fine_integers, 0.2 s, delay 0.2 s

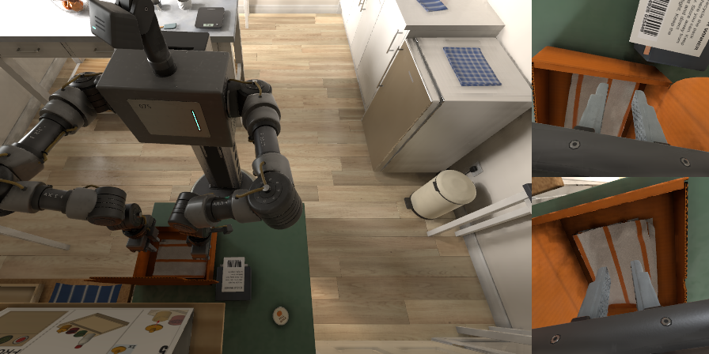R 475 -78 124, 17 5 -98, -98 -5 -17, 26. L 489 115 134, 20 -3 -98, 98 8 20, 30. Base. Camera 627 327 994, -46 -3 -89, -6 100 0
47457,-7800,12423,-21694,20449,-1297,2583,48916,11478,13425,20161,21789,1746,2973,0,0,0

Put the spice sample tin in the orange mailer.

43162,-4173,12462,-22323,21036,-547,3083,45303,20813,14232,19132,23852,855,5711,-1,0,-5
